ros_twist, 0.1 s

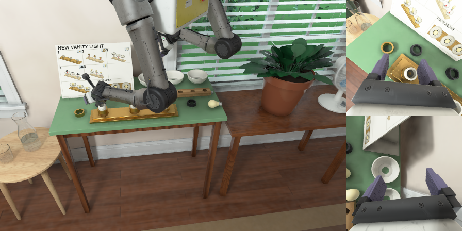R 267 -258 230, 72 19 -67, 64 -56 53, 94. L 332 215 128, 73 -27 -63, -35 -94 0, 68. Base. Camera -544 908 874, 39 -67 -63, -85 -52 2

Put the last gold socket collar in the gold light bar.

right_twist: {linear: {x: 0.000, y: 0.000, z: 0.000}, angular: {x: 0.00, y: 0.00, z: 0.00}}
right_gripper: {position: 0.094}
left_twist: {linear: {x: 0.201, y: 0.099, z: -0.045}, angular: {x: 0.02, y: 0.03, z: 0.00}}
left_gripper: {position: 0.068}
cmd_vel: {linear: {x: 0.000, y: 0.000}, angular: {z: 0.00}}
